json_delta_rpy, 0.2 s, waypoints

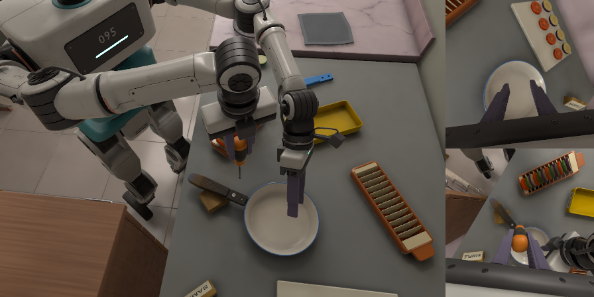R 557 6 240, -1 3 -100, 49 87 2, 28. L 713 39 95, 40 -41 -82, 17 -85 50, 48. Base. Camera 758 -242 798, -36 35 -86, 75 66 -4

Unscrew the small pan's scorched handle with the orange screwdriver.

{"right": {"position": {"x": 2.8, "y": -11.8, "z": -18.6}, "rotation": {"roll": -1.4, "pitch": 0.1, "yaw": -0.5}, "grip": 0.00}, "left": {"position": {"x": 1.5, "y": 0.1, "z": -58.0}, "rotation": {"roll": 0.5, "pitch": -0.8, "yaw": -0.5}}, "base": {"forward": 0.3, "left": -0.1, "turn_left": 0.0}}
